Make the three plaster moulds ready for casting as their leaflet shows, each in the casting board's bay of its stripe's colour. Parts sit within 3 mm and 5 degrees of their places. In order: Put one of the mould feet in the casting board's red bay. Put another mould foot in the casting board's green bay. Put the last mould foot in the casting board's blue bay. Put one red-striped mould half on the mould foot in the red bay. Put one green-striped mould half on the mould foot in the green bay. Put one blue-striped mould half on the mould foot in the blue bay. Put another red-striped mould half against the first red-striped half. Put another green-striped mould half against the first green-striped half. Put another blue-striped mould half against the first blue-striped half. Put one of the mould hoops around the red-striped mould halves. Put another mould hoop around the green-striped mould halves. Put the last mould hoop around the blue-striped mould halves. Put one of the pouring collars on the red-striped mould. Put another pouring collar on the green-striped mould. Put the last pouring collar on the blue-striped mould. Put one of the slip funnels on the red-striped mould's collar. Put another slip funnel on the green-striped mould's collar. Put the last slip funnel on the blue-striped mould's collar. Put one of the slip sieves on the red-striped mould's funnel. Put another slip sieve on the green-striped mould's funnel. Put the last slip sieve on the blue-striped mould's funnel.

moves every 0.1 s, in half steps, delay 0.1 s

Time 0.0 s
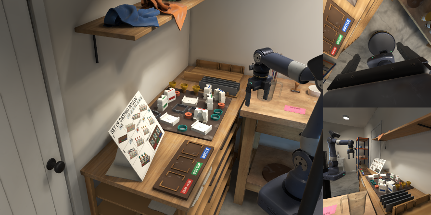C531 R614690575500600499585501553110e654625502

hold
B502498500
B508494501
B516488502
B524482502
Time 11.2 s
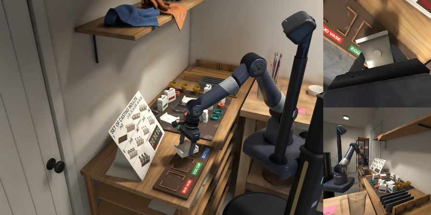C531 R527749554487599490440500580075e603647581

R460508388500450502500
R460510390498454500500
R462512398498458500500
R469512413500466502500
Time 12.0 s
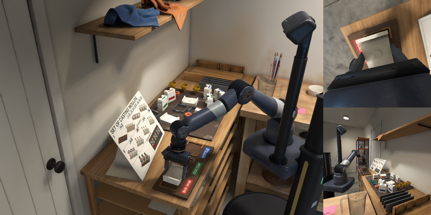C531 R513755519493599485409500542075e589670564

hold
hold
hold
hold
R494502511
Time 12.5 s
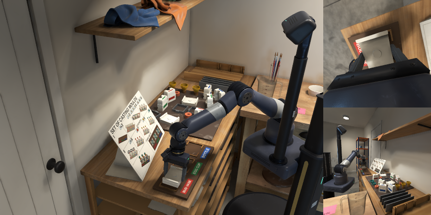C531 R513755518492598484409500542075e589670563

R488506519498500500500
R491506516
hold
hold
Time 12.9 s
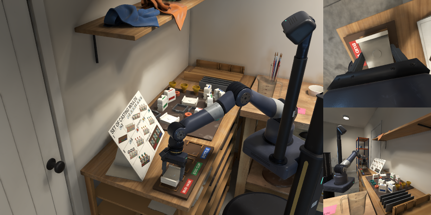C531 R511757521492598484409500542075e588671565

hold
R500504502
R500512502
R500516502
R502514502
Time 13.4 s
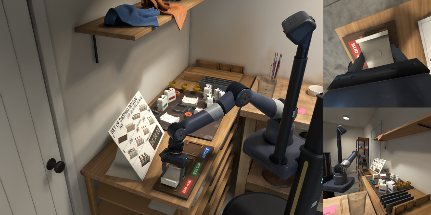C531 R511758521492598484409500542075e587672564

R502516502
R502518502
R502512502
hold
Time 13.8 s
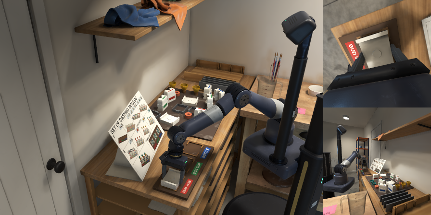C531 R511762521493598484409500542075e586674564

hold
R500502502500500500519
hold
hold
R502498500
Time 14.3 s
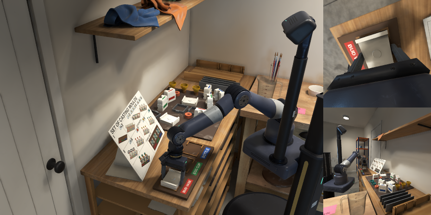C531 R511763521493598484409501542091e586674564

hold
hold
hold
hold
R502478502
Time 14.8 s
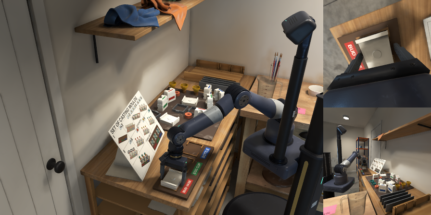C531 R511763521493598484409500542094e586674564

R501456506
R501430524
R501420551500502500500
R500436586502502500500
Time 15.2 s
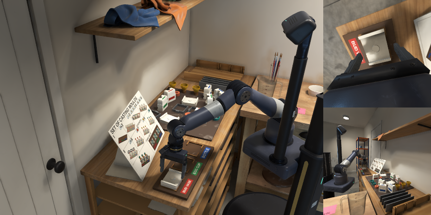C531 R511750526492598484410500543094e589667568

R500462616503504497500
R501482631505504497500
R500492635505504497500
R500500633505506497500
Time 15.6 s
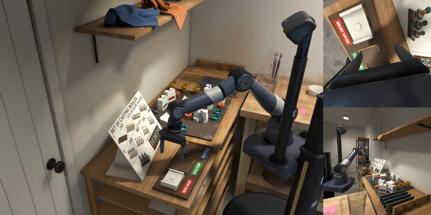C531 R511745552494599487411500545094e591658581

R500504635505506497500
R502502633507506496500
R502502635507506496500
R502502633505506497500
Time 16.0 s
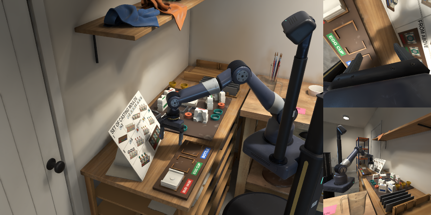C531 R511745581496599491413501549094e591655593

R502502635505506497500
R502502635508506498500
R502502633508506498500
R502504633505506497500
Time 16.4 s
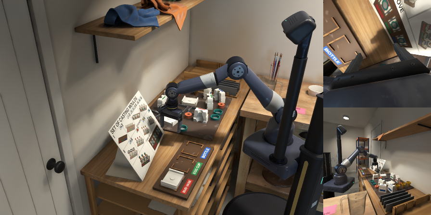C531 R511746610497600495415500553094e591656605

R502506633505506497500
R501508631505506497500
R502508624505504497500
R501512610
